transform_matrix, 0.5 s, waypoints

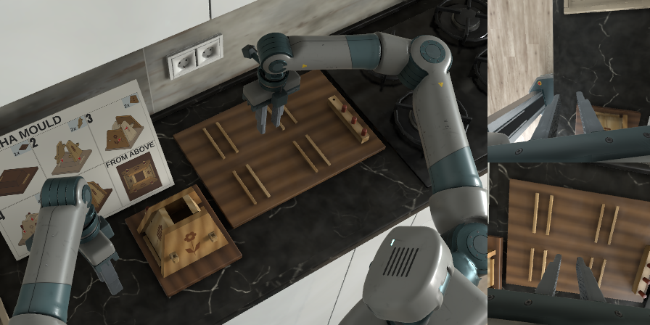R 629 -212 128, 1 1 -100, -17 -99 -1, 31. L 508 331 206, -24 1 -97, 97 0 -24, 33. Base. Camera -41 471 1430, 40 -36 -84, -66 -75 1
right matrix: 0.986 -0.169 0.011 0.629 -0.169 -0.986 0.007 -0.212 0.010 -0.009 -1.000 0.128; gripper: 0.031
left matrix: 0.002 0.970 -0.241 0.508 1.000 -0.001 0.006 0.331 0.006 -0.241 -0.970 0.206; gripper: 0.033
base: 0.000 0.000 0.000

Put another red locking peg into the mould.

right matrix: 0.984 -0.178 0.005 0.589 -0.178 -0.984 -0.001 -0.412 0.005 0.000 -1.000 0.097
left matrix: 0.003 0.970 -0.241 0.508 1.000 -0.001 0.007 0.331 0.007 -0.241 -0.970 0.207
